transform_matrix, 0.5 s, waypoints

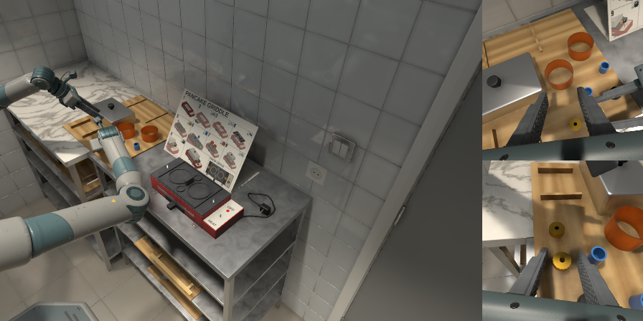R 633 274 30, 16 69 -71, 97 -24 0, 51. L 668 346 160, 59 -16 -79, -26 -97 0, 51. Base. Camera 170 -940 981, 58 50 -65, 69 -72 5
right matrix: 0.169 0.972 0.165 0.633 0.687 -0.236 0.687 0.274 0.707 -0.003 -0.708 0.030; gripper: 0.051
left matrix: 0.767 -0.259 0.588 0.668 -0.205 -0.966 -0.158 0.346 0.608 0.000 -0.794 0.160; gripper: 0.051
base: 0.000 0.000 0.000

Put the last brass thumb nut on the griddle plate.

right matrix: 0.171 0.971 0.166 0.633 0.688 -0.238 0.686 0.273 0.705 -0.003 -0.709 0.033; gripper: 0.021
left matrix: 0.767 -0.259 0.588 0.666 -0.205 -0.966 -0.158 0.345 0.608 0.000 -0.794 0.157
